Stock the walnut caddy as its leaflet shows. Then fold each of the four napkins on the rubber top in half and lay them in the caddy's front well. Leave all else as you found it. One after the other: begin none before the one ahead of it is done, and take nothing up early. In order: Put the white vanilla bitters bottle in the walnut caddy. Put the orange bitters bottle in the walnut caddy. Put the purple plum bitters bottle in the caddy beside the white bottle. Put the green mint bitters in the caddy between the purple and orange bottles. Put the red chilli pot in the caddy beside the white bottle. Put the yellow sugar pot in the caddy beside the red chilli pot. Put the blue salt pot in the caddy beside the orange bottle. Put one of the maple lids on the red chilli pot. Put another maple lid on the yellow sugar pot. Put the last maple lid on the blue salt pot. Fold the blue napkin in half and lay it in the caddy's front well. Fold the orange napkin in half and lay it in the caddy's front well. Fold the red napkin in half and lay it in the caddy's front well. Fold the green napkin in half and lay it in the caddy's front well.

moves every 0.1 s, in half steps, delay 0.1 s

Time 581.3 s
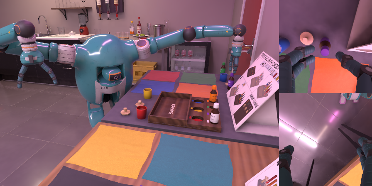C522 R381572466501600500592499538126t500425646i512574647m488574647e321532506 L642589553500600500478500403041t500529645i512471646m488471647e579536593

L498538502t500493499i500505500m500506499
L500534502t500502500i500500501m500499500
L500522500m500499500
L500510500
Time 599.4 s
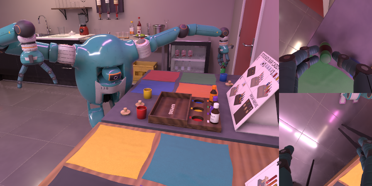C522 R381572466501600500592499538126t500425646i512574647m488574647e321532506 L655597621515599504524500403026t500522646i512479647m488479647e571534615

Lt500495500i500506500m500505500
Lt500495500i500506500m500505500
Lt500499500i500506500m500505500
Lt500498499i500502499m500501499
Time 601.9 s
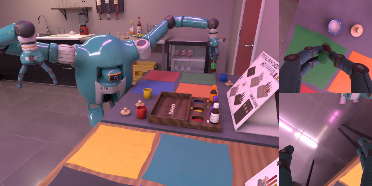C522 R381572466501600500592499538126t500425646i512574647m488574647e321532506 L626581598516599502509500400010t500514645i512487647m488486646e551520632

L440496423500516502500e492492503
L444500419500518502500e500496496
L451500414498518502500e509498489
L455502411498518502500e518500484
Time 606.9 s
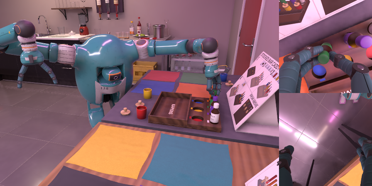C522 R381572466501600500592499538126t500425646i512574647m488574647e321532506 L587595478518598493432507427010t500514645i512487646m488487646e579550556

L500498500
hold
Li500512495
hold
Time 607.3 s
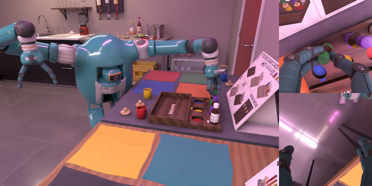C522 R381572466501600500592499538126t500425646i512574647m488574647e321532506 L587595478518598493432508427009t500514645i512488646m488487646e579550556

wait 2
L498500500t500492497i500507497m500507497
Lt500499500i500501500m500501500
Lt500501500i500499500m500499500
Lt500502500i500498500m500497500
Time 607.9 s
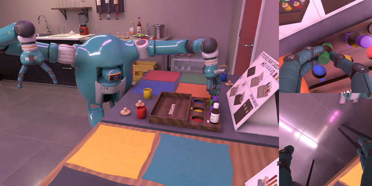C522 R381572466501600500592499538126t500425646i512574647m488574647e321532506 L587595478518598493432507427011t500515646i512487646m488487646e579550556

Lt500503500i500497500m500496500
Lt500506500i500493500m500493500
Lt500512499i500487500m500488500
Lt500510499m500490500
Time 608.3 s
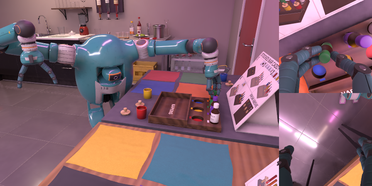C522 R381572466501600500592499538126t500425646i512574647m488574647e321532506 L587595478518598493432507427020t500520646i512483646m488481646e579550556

Lt500507500
hold
hold
hold
L500484500t500507500i500493500m500493500
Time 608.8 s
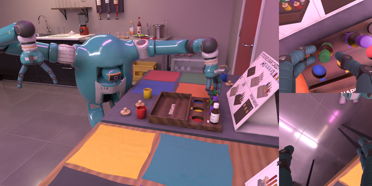C522 R381572466501600500592499538126t500425646i512574647m488574647e321532506 L587595478518598493432507427038t500528645i512473646m488473646e579550556

L500466500t500515500i500484500m500484500
L492448499t500517500i500483500m500483500
L480444498500498500500t500512500
L455458491500494502500i500494500
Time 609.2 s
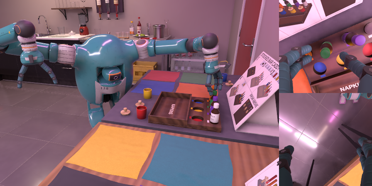C522 R381572466501600500592499538126t500425646i512574647m488574647e321532506 L586589478518598493432507427062t500540646i512461646m488461647e578548555

L429480488501490506500
L413496484503486508500e489486475
L409502484503486508500
L407502486501486508500e486488466
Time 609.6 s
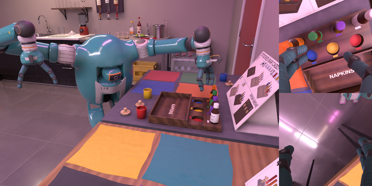C522 R381572466501600500593499538126t500425646i512574647m488574647e321532506 L573583476515599495437506423073t500546646i512456646m488455646e576546550

L407504486501486508500e485486470
L407500486501486510500
L407500486501486510500e478486459
L407504486503486508500e478484463
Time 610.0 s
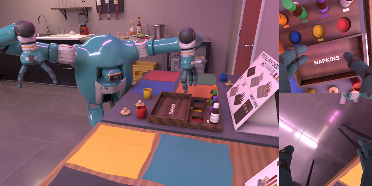C522 R381572466501600500592499538126t500425646i512574647m488574647e321532506 L552583473510599497445503416073t500546646i512456646m488455646e572543543

L407502484501486508500
L407502484501486508500
L407504486501486508500
L409508488501488508500
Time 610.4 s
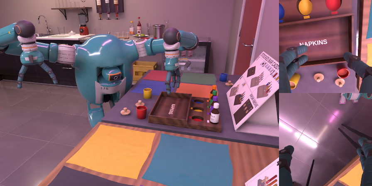C522 R381572466501600500592499538126t500425646i512574647m488574647e321533506 L532584471505600499455501411073t500546646i512456646m488455646e567541534

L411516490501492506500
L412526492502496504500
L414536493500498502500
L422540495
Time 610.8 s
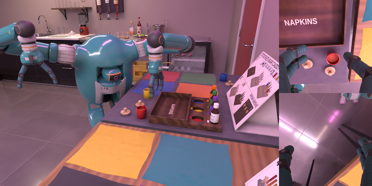C522 R381572466501600500593499538126t500425646i512574647m488574647e321533506 L512587469501600500461501408073t500546646i512456646m488455646e559543525

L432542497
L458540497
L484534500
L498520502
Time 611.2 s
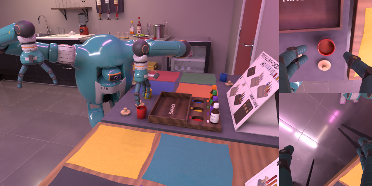C522 R381572466501600500592499538126t500425646i512574647m488574647e321533506 L498596468501600500461500408073t500546646i512456646m488455646e553548518

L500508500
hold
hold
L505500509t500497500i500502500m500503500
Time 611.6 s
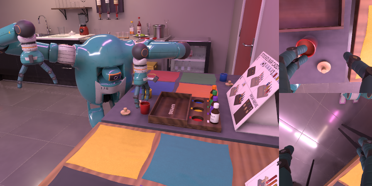C522 R381572466501600500592499538126t500425646i512574647m488574647e321533506 L498599468500600500461500408073t500546646i512456646m488455646e553549518

L508502519t500495500i500504500m500504500
L513502532t500498500i500502500m500502500
L516504540t500495500i500505500m500505500e527494527
L516510542t500501500i500500501m500500501
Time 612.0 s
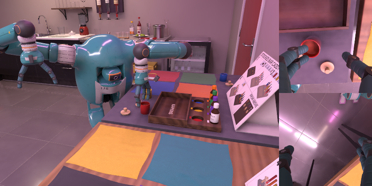C522 R381572466501600500592499538126t500425646i512574647m488574647e321533506 L499599471500600500461500408068t500543646i512458646m488458646e556549521

L512518538t500501500m500499500
L508530523i500498500m500498500
L503538508
L500536500
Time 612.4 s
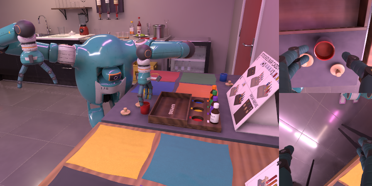C522 R381572466501600500592499538126t500425646i512574647m488574647e321533506 L502603480500600500461500408068t500543646i512458647m488458647e561550526

L500526500
L500514500
L500504500
hold
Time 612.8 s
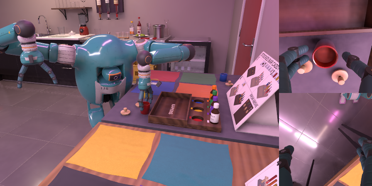C522 R381572466501600500593499538126t500425646i512574647m488574647e321533506 L502609480500600500461500408068t500543646i512458647m488458647e562553526

hold
Lt500495500i500505500m500505500
hold
Lt500495500i500505500m500505500
Lt500495500i500505500m500505500
Lt500495500i500505500m500505500
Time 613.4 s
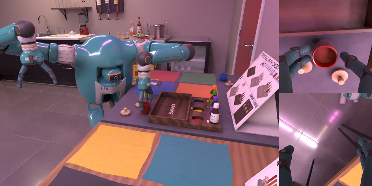C522 R381572466501600500592499538126t500425646i512574647m488574647e321533506 L502609480500600500461500408059t500538646i512462647m488462647e561553526

Lt500495500i500505500m500505500
Lt500495500i500505500m500505500
Lt500495500i500505500m500505500
Lt500495500i500505500m500505500
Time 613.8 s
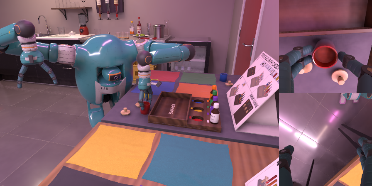C522 R381572466501600500592499538126t500425646i512574647m488574647e321533506 L502609480500600500461500408048t500533646i512468647m488468647e562553526

Lt500499500i500505500m500505500
Lt500497499i500502499m500502499
Lt500492498i500505499m500505499
Lt500486496i500508498m500509498
Lt500485496i500509498m500510498
Li500510498m500511498
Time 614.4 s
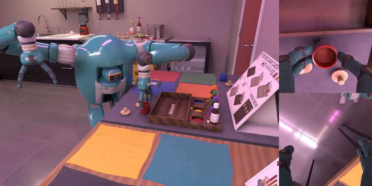C522 R381572466501600500592499538126t500425646i512574647m488574647e321533506 L502609480500600500461500408044t500530645i512470646m488470647e562553526

hold
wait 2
L500488500
L500476500
L500458500
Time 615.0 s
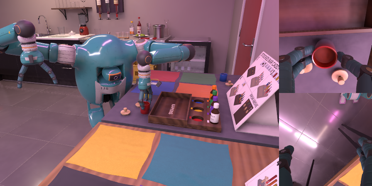C522 R381572466501600500592499538126t500425646i512574647m488574647e321533506 L502608480500600500461500408043t500530645i512470646m488470647e561553526

L502448500
L511448495
L521460490
L538474482
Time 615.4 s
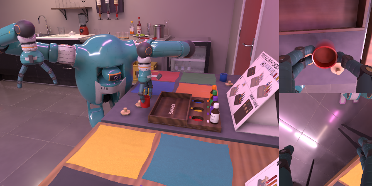C522 R381572466501600500593499538126t500425646i512574647m488574647e321533506 L503599480500600500461500408043t500530645i512470646m488470647e561548526

L551490477
L557500474
L559502474
L559502472
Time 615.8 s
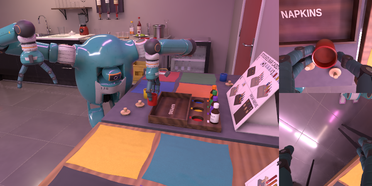C522 R381572466501600500592499538126t500425646i512574647m488574647e321533506 L513595475500600500461500408043t500530645i512470646m488470647e564547529

L559500472
L559500472
L559502474
L559502474
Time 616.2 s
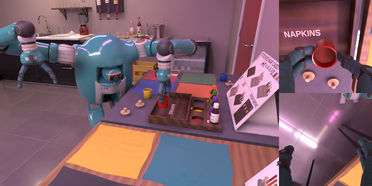C522 R381572466501600500592499538126t500425646i512574647m488574647e321533506 L526595468500600500461500408043t500530645i512470646m488470647e565547531

L559502472
L559502472
L557502474
L555500476
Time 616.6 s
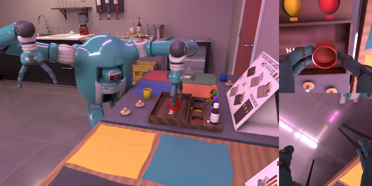C522 R381572466501600500593499538126t500425646i512574647m488574647e321533506 L539596462500600500461500408043t500530645i512470646m488470647e566548531

L553500476
L540500480
L528500487
L513500493
